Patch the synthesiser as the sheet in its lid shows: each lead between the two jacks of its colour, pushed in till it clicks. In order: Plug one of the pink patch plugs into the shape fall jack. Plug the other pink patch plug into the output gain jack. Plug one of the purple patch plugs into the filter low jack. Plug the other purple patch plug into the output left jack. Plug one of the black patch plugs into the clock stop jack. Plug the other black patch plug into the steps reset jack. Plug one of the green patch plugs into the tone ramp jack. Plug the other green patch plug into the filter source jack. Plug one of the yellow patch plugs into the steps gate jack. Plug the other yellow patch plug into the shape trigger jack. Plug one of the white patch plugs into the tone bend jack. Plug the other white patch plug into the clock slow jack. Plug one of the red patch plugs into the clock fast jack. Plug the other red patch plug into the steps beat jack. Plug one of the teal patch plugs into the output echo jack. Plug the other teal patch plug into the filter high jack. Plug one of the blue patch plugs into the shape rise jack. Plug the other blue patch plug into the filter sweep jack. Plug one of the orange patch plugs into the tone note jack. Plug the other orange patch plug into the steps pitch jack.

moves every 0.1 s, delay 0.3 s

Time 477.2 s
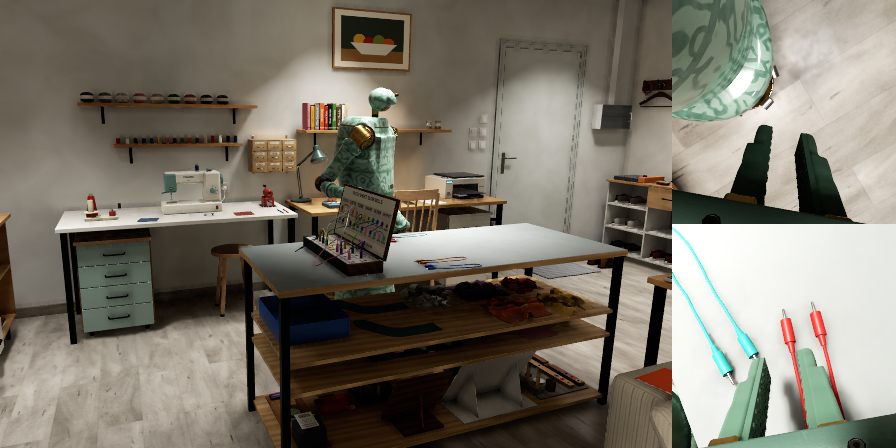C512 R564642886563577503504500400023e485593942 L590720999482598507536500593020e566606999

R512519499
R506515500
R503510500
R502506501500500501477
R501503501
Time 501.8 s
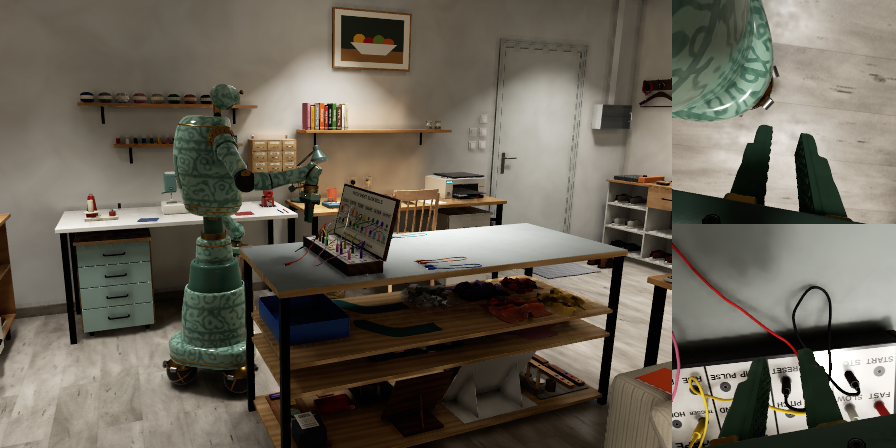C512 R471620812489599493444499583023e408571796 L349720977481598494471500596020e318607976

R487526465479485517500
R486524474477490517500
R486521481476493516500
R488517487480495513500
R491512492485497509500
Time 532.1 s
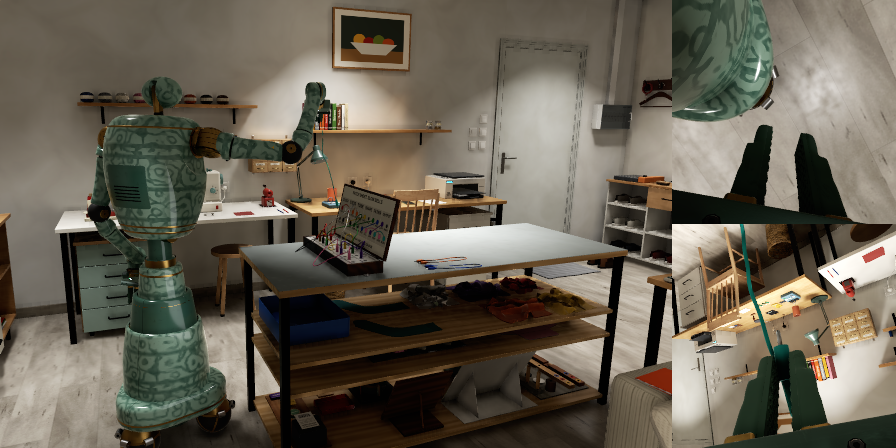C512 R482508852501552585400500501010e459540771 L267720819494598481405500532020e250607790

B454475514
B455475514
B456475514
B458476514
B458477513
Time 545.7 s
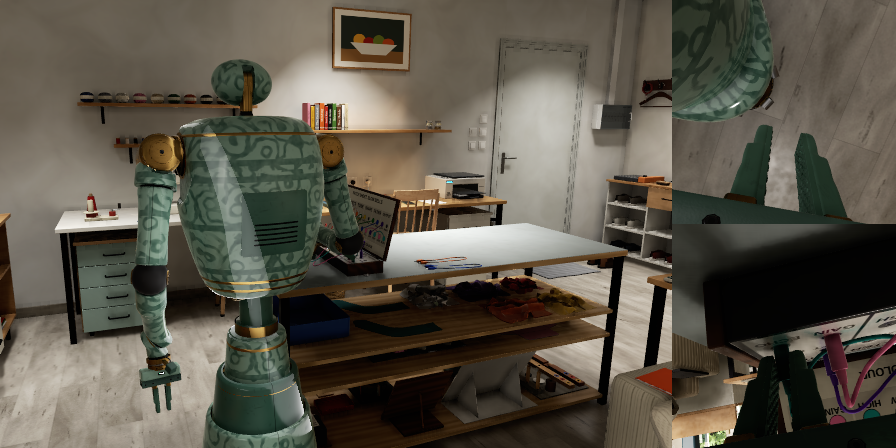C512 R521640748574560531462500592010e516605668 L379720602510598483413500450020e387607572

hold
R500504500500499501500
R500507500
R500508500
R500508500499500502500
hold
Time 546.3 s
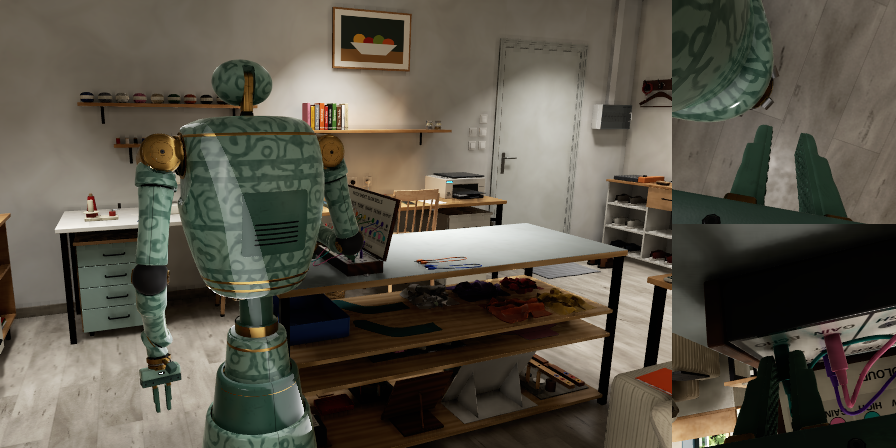C512 R521640748573561531461500592010e516604668 L379720602510598483413500450020e387607572

hold
R500506500
R500504501498500502510
hold
hold
R500500500500500501500
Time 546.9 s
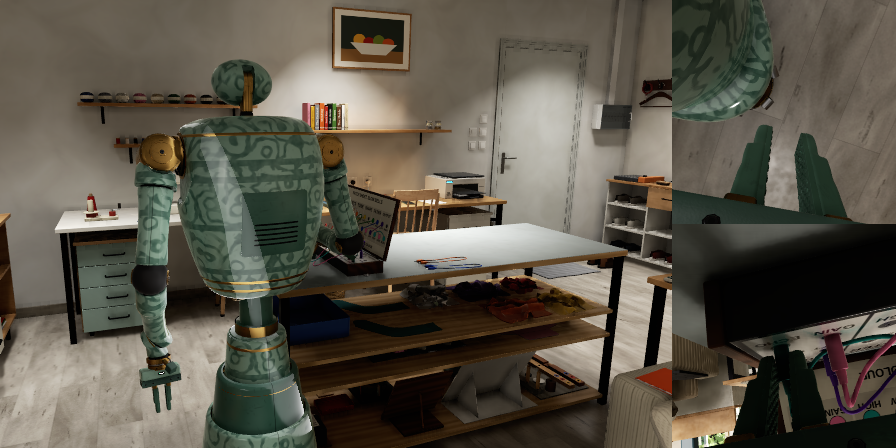C512 R521640748573561531461500592012e516605668 L379720602510598483413500450020e387607572

R498498498
R494493497
R488487495
R479478490500498500503
R476472486499494501500
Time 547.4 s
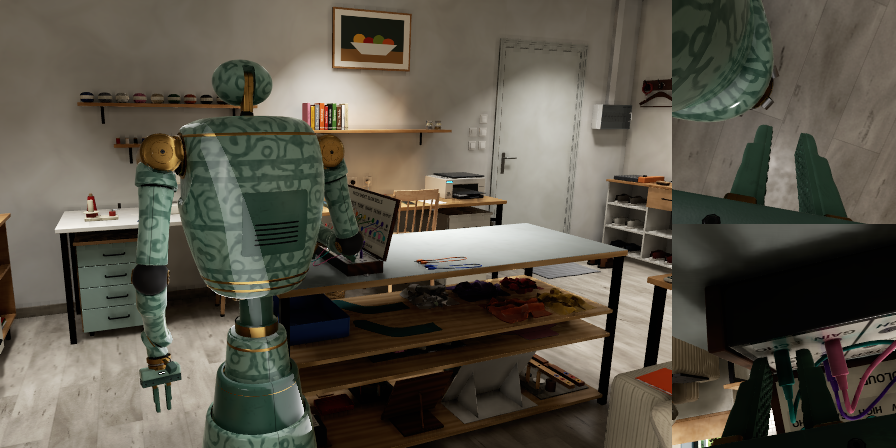C512 R520640748572562530461500592020e515605667 L379720602510598483413500450020e387607572

R491474484498487503500
R509478486497480505500
R520481496494479509500e551484487
R523483508490482512500e543482501
R521485522487488514500e520488519
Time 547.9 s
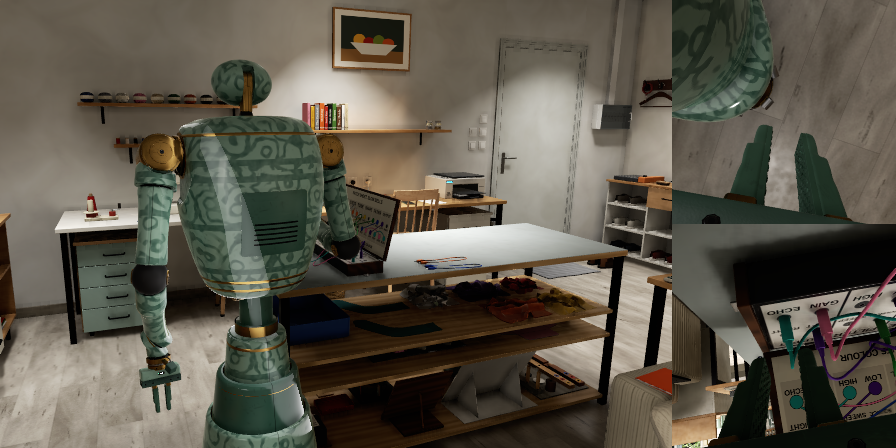C512 R514627741562566542444500583023e519605658 L379720602510598483413500450020e387607572

R518487530486494515500e498496534
R512490527488499513500e488499536
R507493520492501509500
R503496510496500504500
R501499502499500501500
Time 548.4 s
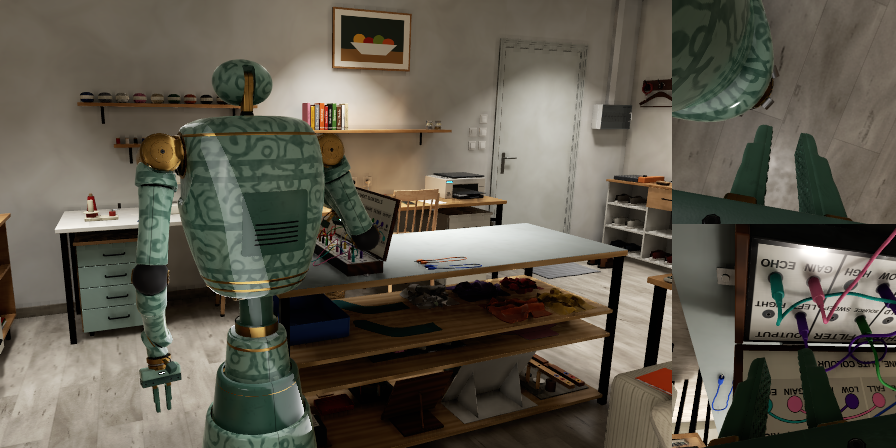C512 R524619752535587535429500570023e527600669 L379720602510598483413500450020e387607572

hold
hold
R500500500500500500500 B500500501
B499499510
B498497527
B497495544
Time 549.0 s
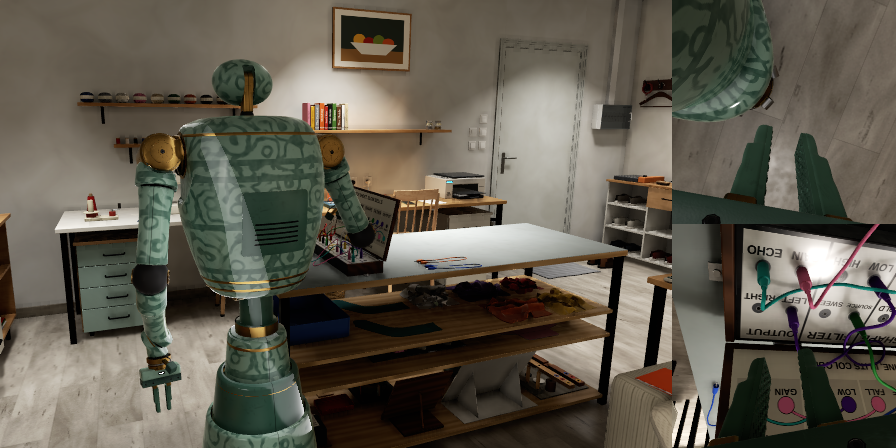C512 R525619754532589532429500571023e526600673 L379720602510598483413500450020e387607572

B497493555
B496493560
B496493557
B497494546
B498496530
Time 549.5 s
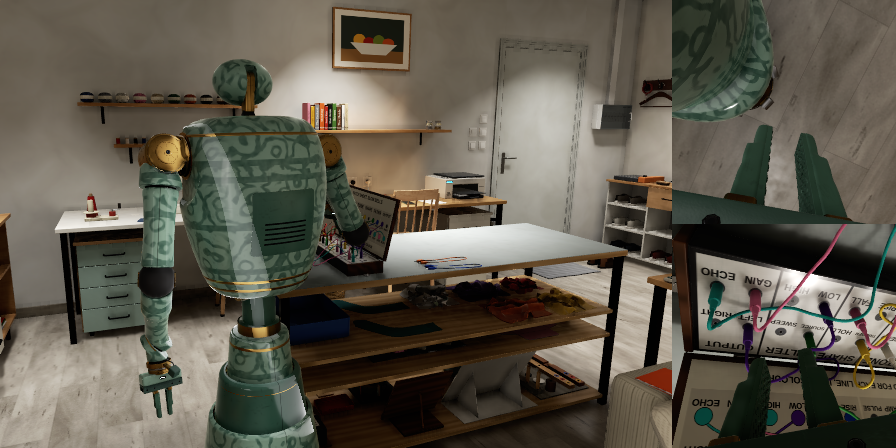C512 R507618764527589536420500560023e518599686 L384720592512598484421500438020e398607563

hold
hold
R498500501499500500500 B500500500
R490505507495503503500
R479512514491506507500
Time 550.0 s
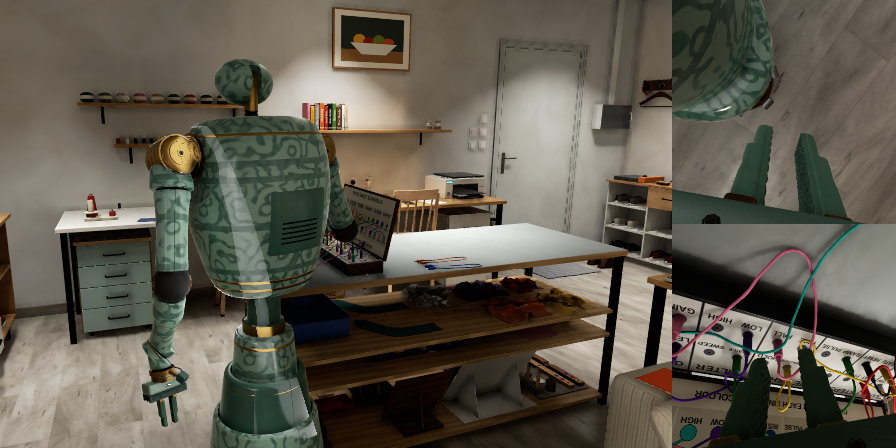C512 R491619770523589539413500550023e512599692 L390720585514598486429500429020e405607558

R467518522486510510500
R457523526482513514500
R454525525481514516500
R455526520482516517500
R459526510484518518500
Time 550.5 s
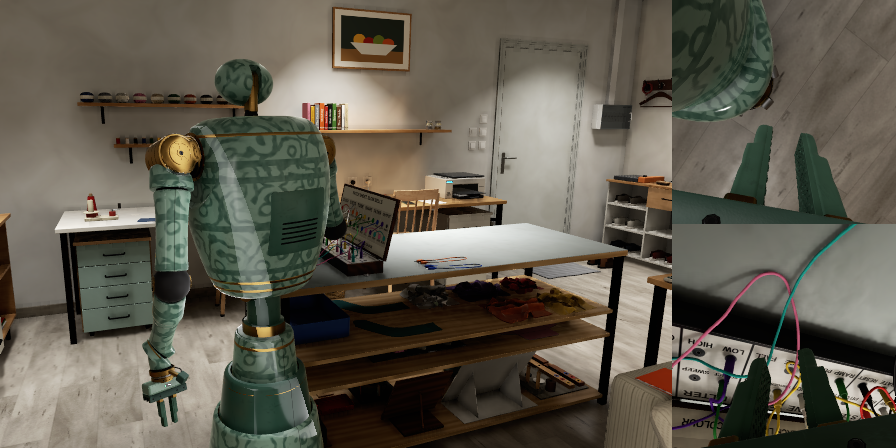C512 R479625778515597520420500560023e493596706 L390720585514598486429500429020e405607558

R466524500486519519500
R480516493489521518500
R496505489491523517500e508507493
R510494488493524517500e515515486
R520485490494525517500
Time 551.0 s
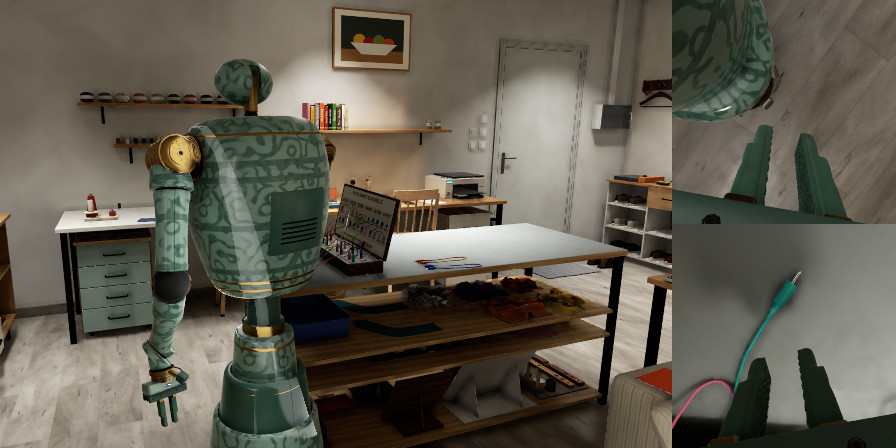C512 R458639783483598487443501582023e481586719 L390720585514598486429500429020e405607558

R527479492496525516500
R532475493497524515500
R529477494498519512500
R523483496500514509500e516508488
R512490498500508505500
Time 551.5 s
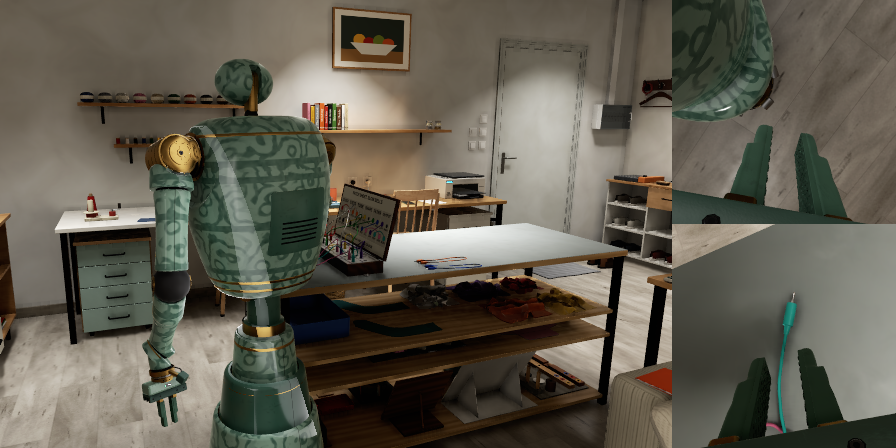C512 R467632778448585493486499599023e489594709 L390720585514598486429500429020e405607558

hold
hold
hold
R495507500500501502500
R489515499501504506500
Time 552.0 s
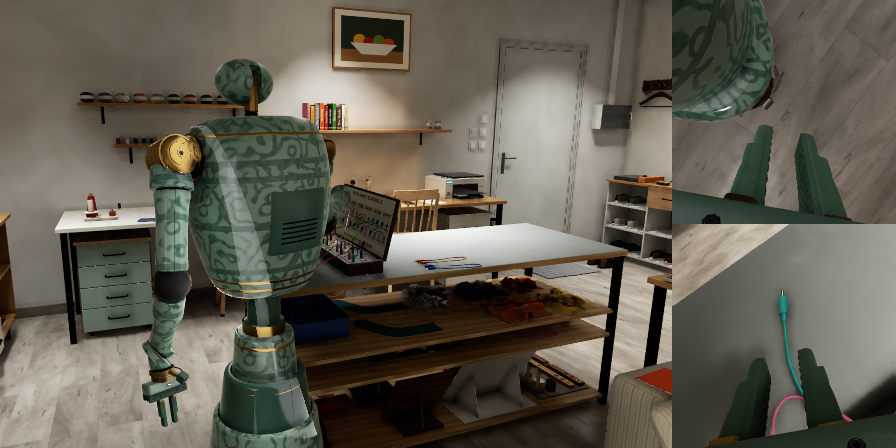C512 R475626777438579502504500600023e493596706 L390720585514598486429500429020e405607558

R481523498501506510500
R477529497501507512500
R480526498502507510500
R486518498502505507500
R493509499
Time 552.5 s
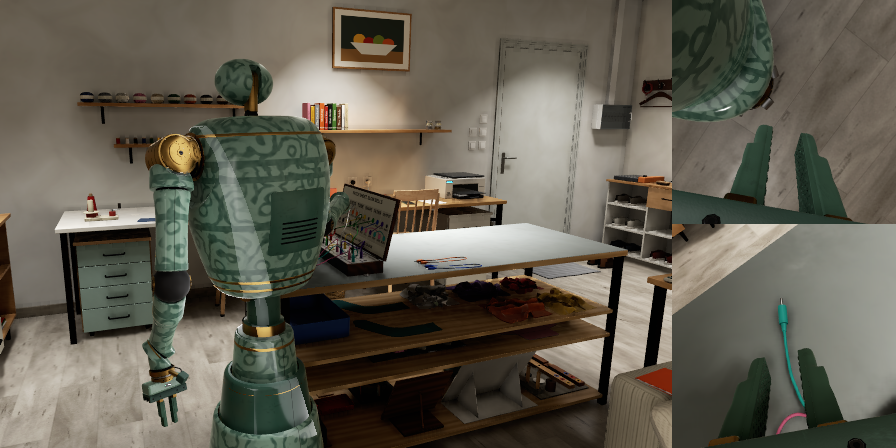C512 R468634776430571507510500599023e488599702 L390720585514598486429500429020e405607558

R499502499500501501500
hold
R500500500
hold
hold
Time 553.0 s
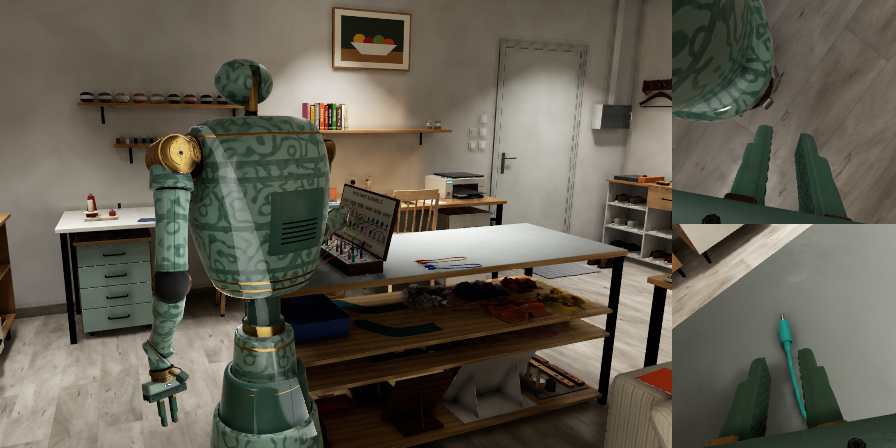C512 R463640776425564512516500599023e486600699 L390720585514598486429500429020e405607558

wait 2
R500499499
R501498499
hold
R500500500
hold
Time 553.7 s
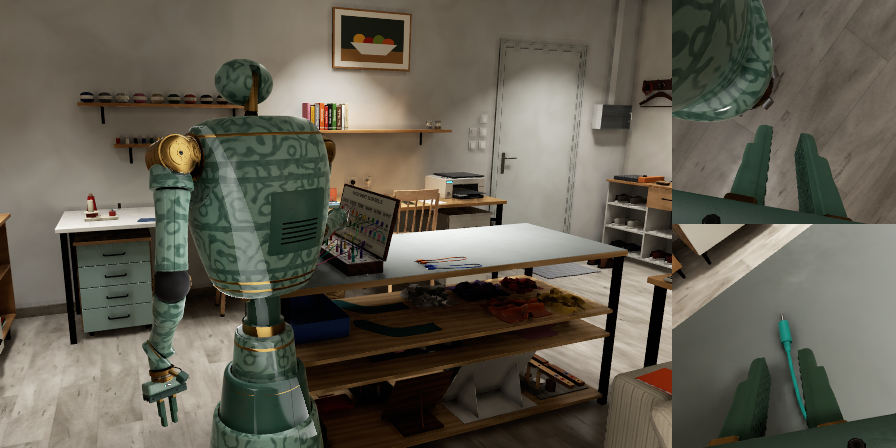C512 R463640776425565512516500599023e486600699 L390720585514598486429500429020e405607558

hold
R495502501
R485507503
R477512505
R473516505
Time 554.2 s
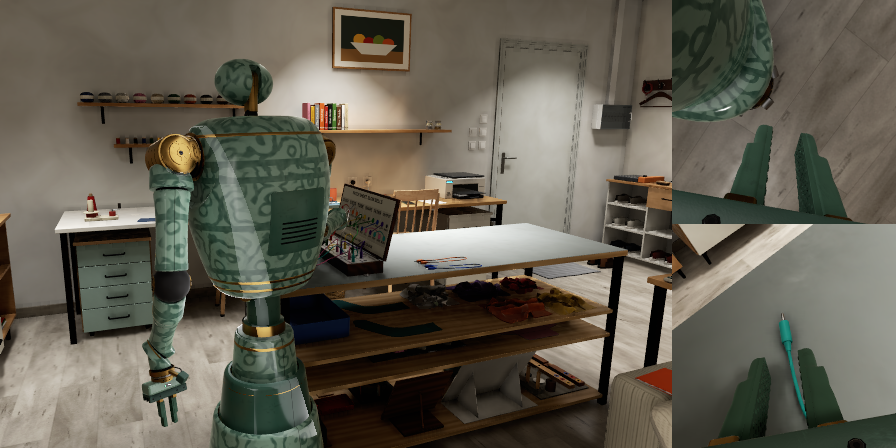C512 R463640776425565512516500599023e486600699 L390720585514598486429500429020e405607558

R477518504
R485519503
R493516501
R497511501
R498507500501501500477
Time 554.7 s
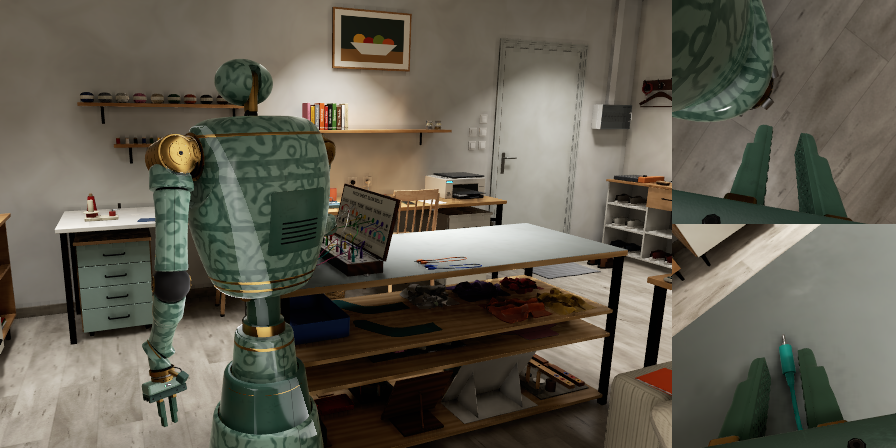C512 R451649778424564512516500599023e481599701 L390720585514598486429500429020e405607558

hold
hold
R500502500
hold
hold
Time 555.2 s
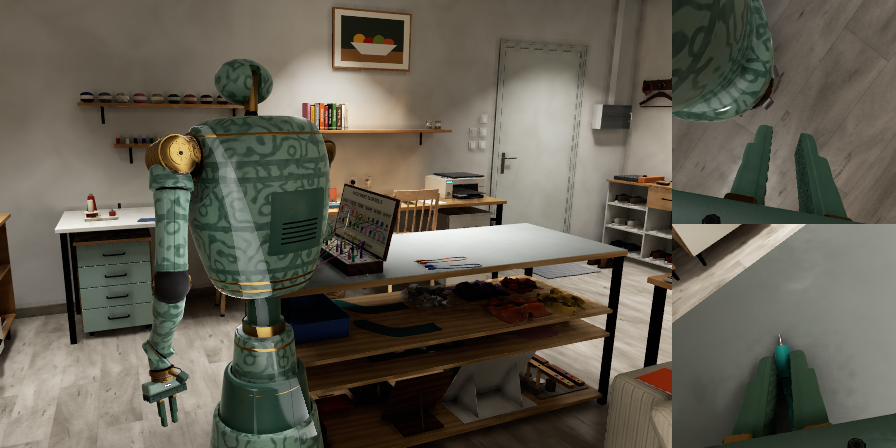C512 R450652778424564514517499599010e481598702 L390720584514598486429500429020e405607558

hold
R501491501499498497500
R502481503498495493500
R505479506498490486500
R509484508498486480500
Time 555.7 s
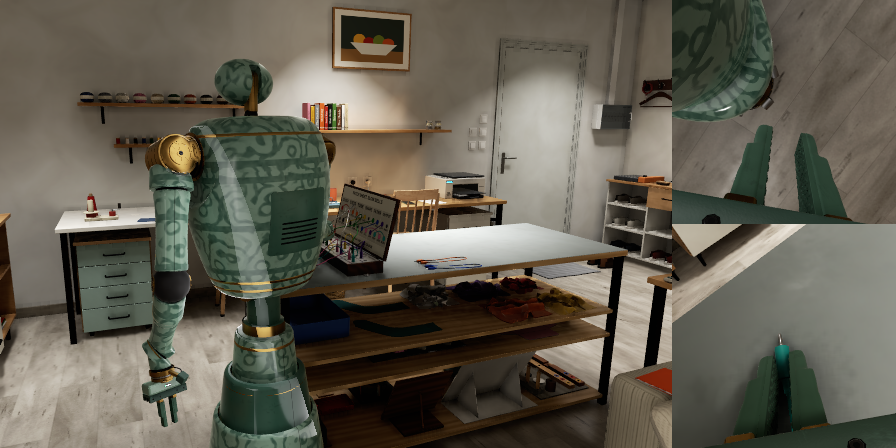C512 R450651778425565512516500599010e481599701 L390720585514598486429500429020e405607558

R512492509499484477500
R513498510500483475500
R513500509502483475500
R513498507504484475500
R515493505505484475500
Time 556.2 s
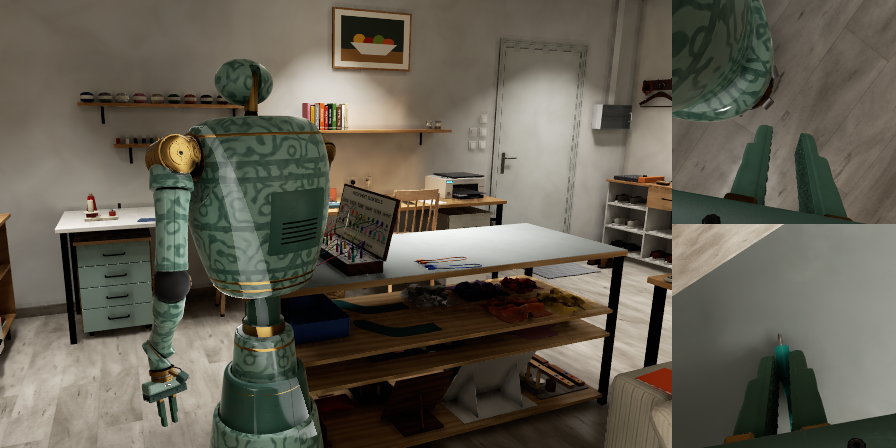C512 R455645783453588495490500600010e481591713 L390720585514598486429500429020e405607558

R517488503507485475500
R519482499509486475500
R521475495510486475500
R525466491511487475500
R531460486512489476500
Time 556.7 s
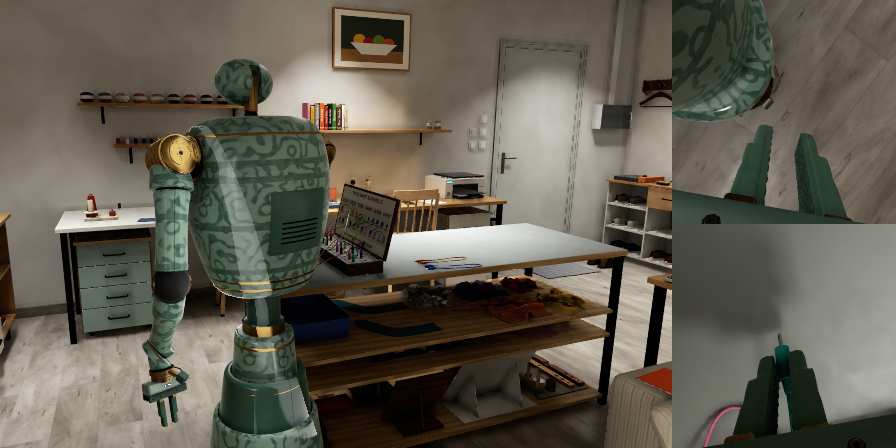C512 R464640785501600500462500592010e479589714 L390720585514598486429500429020e405607558

R542462481512493476500
R553469478512498478500e530518472
R559484476509504483500e539515473
R562500476506509487500e540510474
R560516479504511491500e540506475
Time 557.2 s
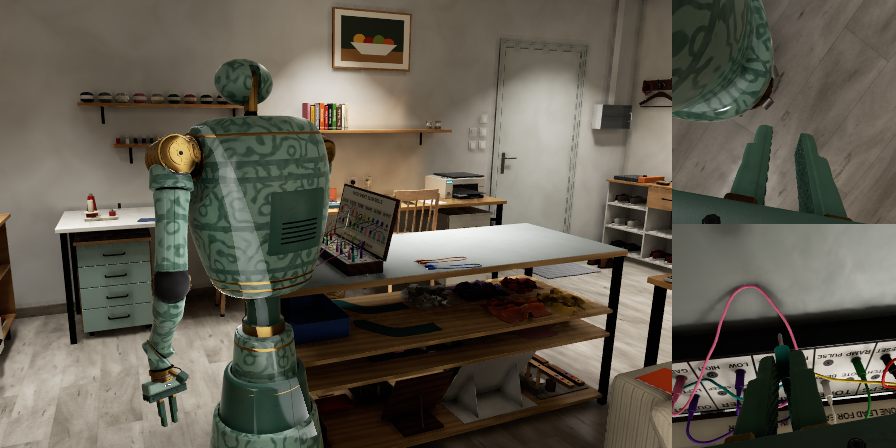C512 R484621777542587526447500585010e487600700 L390720585514598486429500429020e405607558

R552526482503510493500e539502478
R533529488501506496500e528500485
R515525494501503499500e516498492
R504515498500501500500e507499497
hold
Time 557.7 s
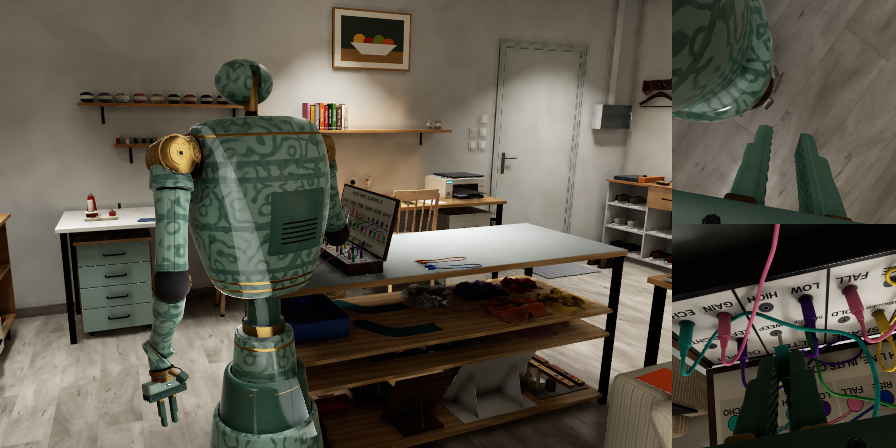C512 R511629767559577525461501592010e507602689 L390720585514598486429500429020e405607558

R500500499
hold
R500500500
hold
hold
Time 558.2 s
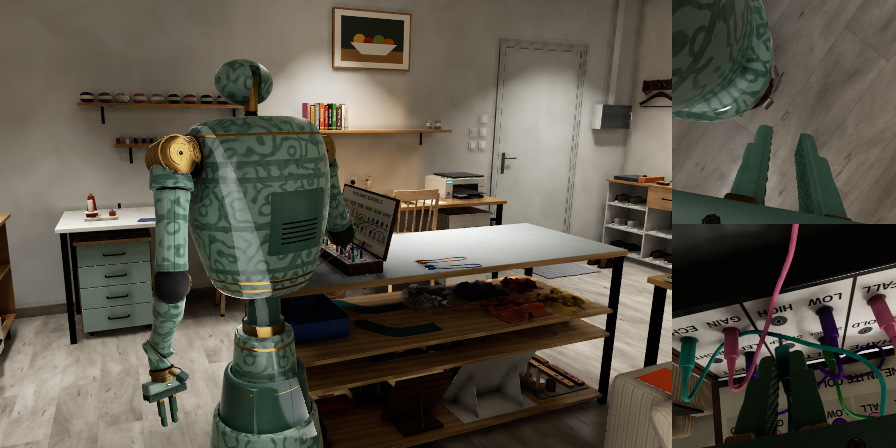C512 R513633767560577524462501592010e509602688 L390720585514598486429500429020e405607558

R500502500
R500504501
R500505501
R499504500
R500504500
R500505500
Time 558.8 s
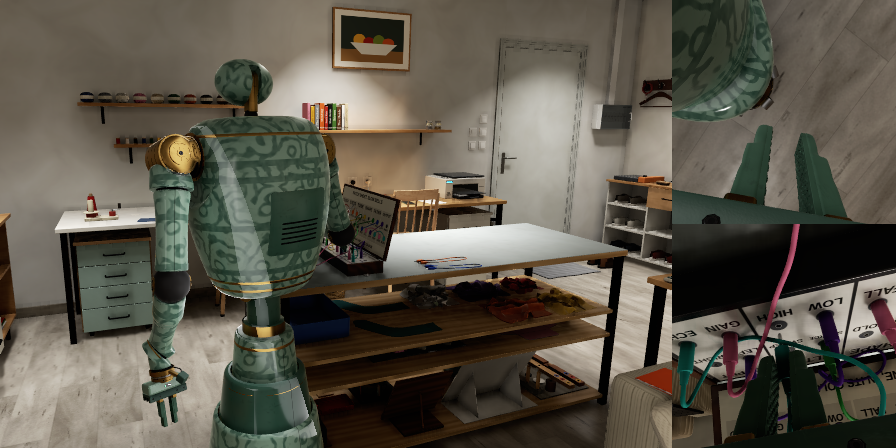C512 R512635767560577524462501592010e509602688 L390720585514598486429500429020e405607558

R500505500
R500505499
R500506500
R500506500
R500507500
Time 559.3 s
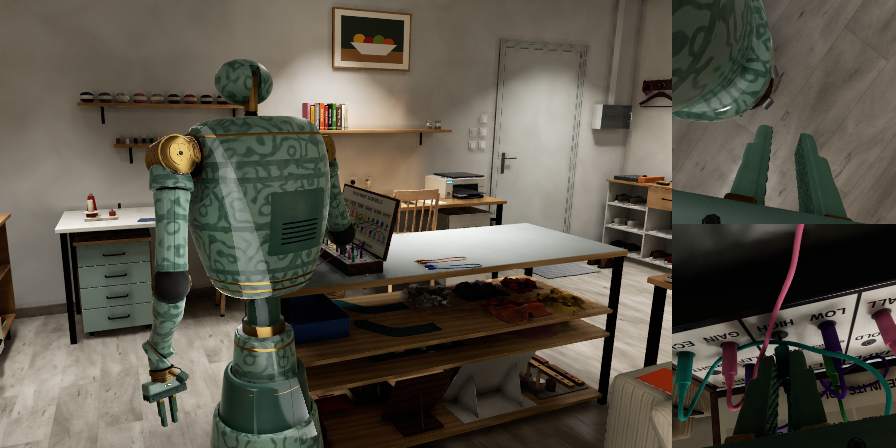C512 R512637767560576524462501592010e510602688 L390720584514598486429500429020e405607558

R500507500
R500508500
R500510500
R500512500
R500513500
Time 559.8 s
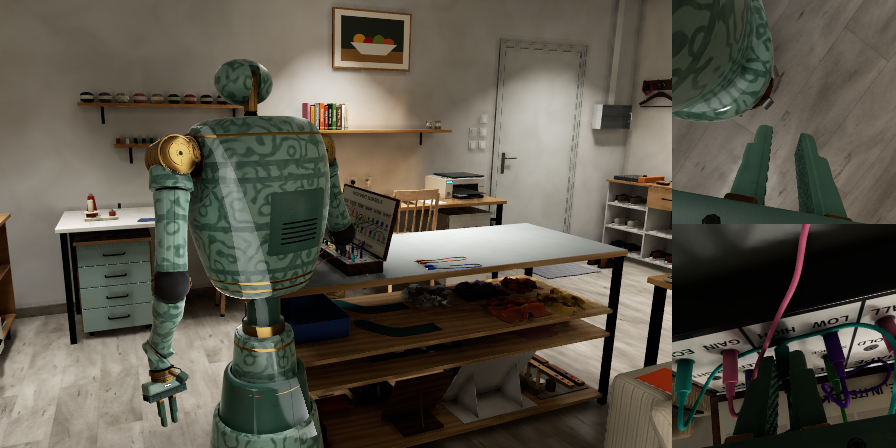C512 R512639767561576525462500592010e510602688 L390720584514598486429500429020e405607558

R500500501499500501500
hold
R500499501500500501500
hold
hold
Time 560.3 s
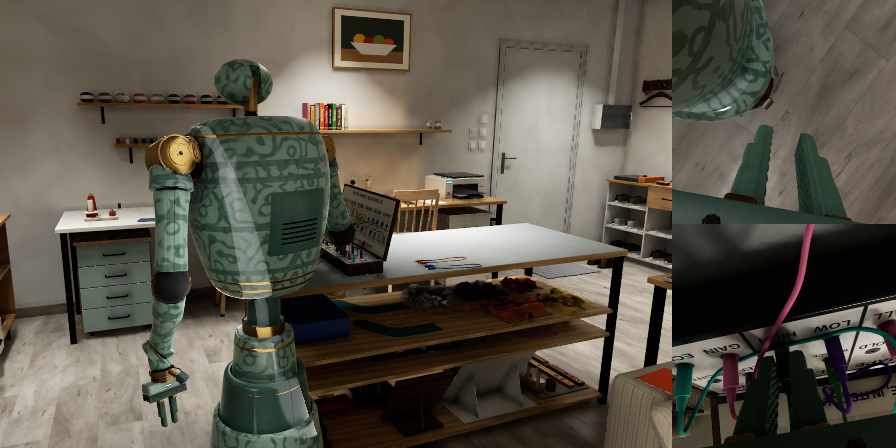C512 R513639767561576524462502593010e509602688 L390720585514598486429500429020e405607558

hold
R499503500500500501500
R499506500
hold
hold
R500507500
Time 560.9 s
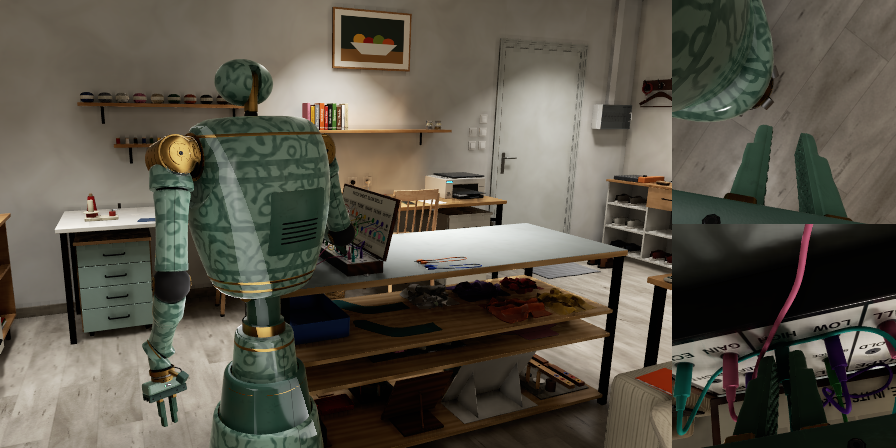C512 R513639767561576524462501593010e510602688 L390720584514598486429500429020e405607558

R500508500
R500510500
R499512500
R499514500
hold
